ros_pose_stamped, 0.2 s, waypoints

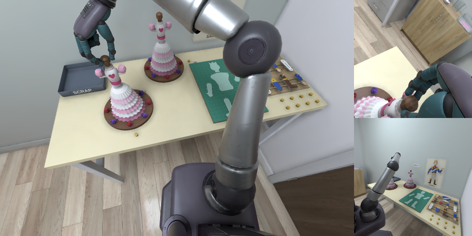R 380 383 267, 0 0 -100, -59 81 0, 22, tips 15 29 125, 24 65 125, 6 65 126, -10 40 66, -21 39 59. Base. Camera 10 157 547, 52 2 -86, 3 -100 0
pose: {position: {x: 0.3795, y: 0.3834, z: 0.2666}, orientation: {x: 0.310, y: -0.951, z: 0.001, w: 0.000}}
gripper: {position: 0.0217}
thumb: {thumb_x: 0.0153, thumb_y: 0.0285, thumb_z: 0.1250}
index: {index_x: 0.0239, index_y: 0.0653, index_z: 0.1252}
middle: {middle_x: 0.0058, middle_y: 0.0651, middle_z: 0.1256}
ring: {ring_x: -0.0098, ring_y: 0.0401, ring_z: 0.0664}
little: {little_x: -0.0212, little_y: 0.0389, little_z: 0.0594}
base: {forward: 0.0000, left: 0.0000, turn_left: 0.000}

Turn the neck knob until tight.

pose: {position: {x: 0.3795, y: 0.3838, z: 0.2660}, orientation: {x: 0.338, y: -0.941, z: -0.001, w: 0.003}}
gripper: {position: 0.0197}
thumb: {thumb_x: 0.0153, thumb_y: 0.0291, thumb_z: 0.1239}
index: {index_x: 0.0235, index_y: 0.0627, index_z: 0.1253}
middle: {middle_x: 0.0063, middle_y: 0.0644, middle_z: 0.1250}
little: {little_x: -0.0214, little_y: 0.0394, little_z: 0.0587}
base: {forward: 0.0000, left: 0.0001, turn_left: 0.000}
